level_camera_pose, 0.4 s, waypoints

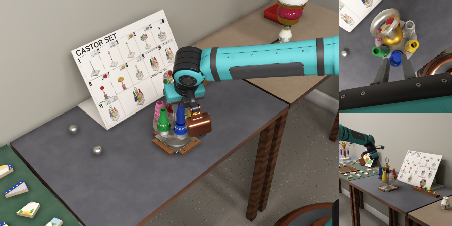R 18 818 956, -10 93 36, 96 0 27, 28. Camera 1009, -1 66 75, 100 2 0
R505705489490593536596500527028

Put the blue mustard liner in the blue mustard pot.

R505711489490593536596500527023
